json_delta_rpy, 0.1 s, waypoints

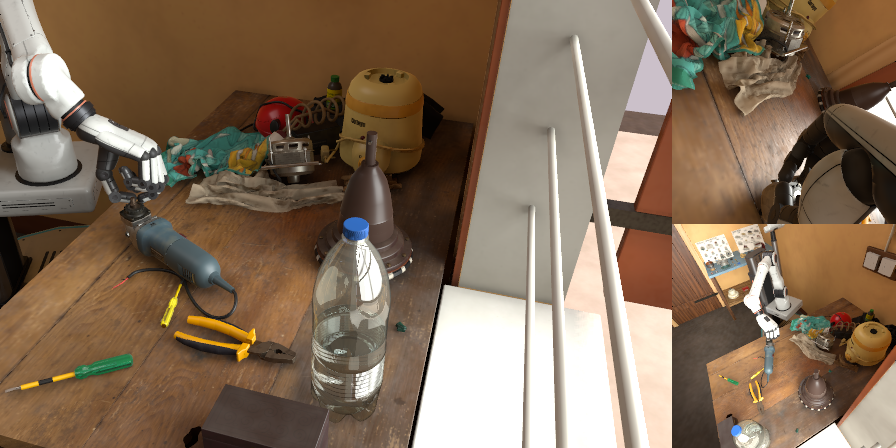R 374 -487 826, 2 -28 -96, 100 9 -1, 0, tips 24 55 155, 27 76 157, 9 62 105, -14 57 93, -30 55 84. Base. Camera 589 -1586 1511, 14 81 -56, 99 -15 3

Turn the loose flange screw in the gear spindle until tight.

{"arm": {"position": {"x": -0.6, "y": 0.4, "z": 0.4}, "rotation": {"roll": -0.5, "pitch": -0.1, "yaw": -14.5}, "thumb": {"thumb_x": 1.0, "thumb_y": 7.0, "thumb_z": -3.0}, "index": {"index_x": 0.0, "index_y": -4.0, "index_z": -3.0}, "middle": {"middle_x": 0.0, "middle_y": 0.0, "middle_z": -4.0}, "ring": {"ring_x": 0.0, "ring_y": 0.0, "ring_z": -4.0}, "little": {"little_x": 1.0, "little_y": 1.0, "little_z": -4.0}}, "base": {"forward": -0.1, "left": 0.1, "turn_left": 0.0}}
